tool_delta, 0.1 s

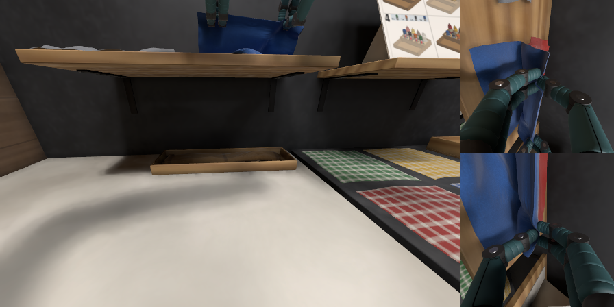R 128 -148 429, -10 47 88, -5 -88 47, 0, tips 0 -8 145, 12 6 147, -12 4 146. L -30 -148 414, -9 47 88, -5 -88 47, 0, tips 0 8 145, 12 -3 147, -12 -4 147. Base. Head -5 22. Camera 250, 0 38 93, 100 0 0

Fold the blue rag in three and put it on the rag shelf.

R497512504493499501501t500523486i500480489m500481490 L503513504493500500500t500476486i500521488m500520489 B500500500
